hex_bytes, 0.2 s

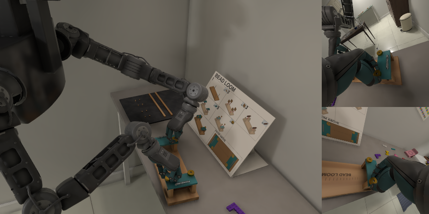R 33 769 684, 1 100 0, 95 -1 -30, 18, tips 13 28 125, 24 61 126, 7 61 125, -10 42 57. L 64 770 900, -1 100 1, 74 0 68, 18, tips 17 -28 124, 24 -62 125, 6 -60 125, -10 -41 58. Base. Camera 866, 0 56 83, 100 0 0

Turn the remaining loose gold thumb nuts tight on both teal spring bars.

7ED7F77FF8028059F0F8A80D8267E98007F07FF7FF7F27F380080080080380E8018147FB9D3F637F47FD8018008008008008008008007F67EC800800800
